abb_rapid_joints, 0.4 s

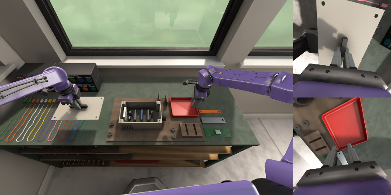R joints 113 52 43 92 85 73 -63, 532 -333 133, 0 0 -100, 95 -30 0, 34. L joints 111 54 55 93 -53 -86 -38, 537 320 179, 0 0 -100, 100 -9 0, 13. Torso joints 817. Base. Head -6 52. Camera 126 -6 727, 62 -6 -78, -10 -100 0
T_ROB_R: MoveAbsJ [113.5,51.7,42.9,91.7,85.3,72.8,-62.7], vmax, fine, tool0;
T_ROB_R: g_MoveTo 33.9;
T_ROB_L: MoveAbsJ [111.2,54.5,54.9,92.8,-53.3,-85.7,-37.7], vmax, fine, tool0;
T_ROB_L: g_MoveTo 13.4;
Set_torso [817.4];
Set_base [0.0,0.0,0.0];
Set_head [-5.7,51.5];

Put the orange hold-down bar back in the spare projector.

T_ROB_R: MoveAbsJ [107.3,56.5,41.0,80.1,88.3,68.8,-85.2], vmax, fine, tool0;
T_ROB_L: MoveAbsJ [111.2,54.5,54.9,92.9,-53.3,-85.8,-37.7], vmax, fine, tool0;
T_ROB_L: g_MoveTo 7.4;
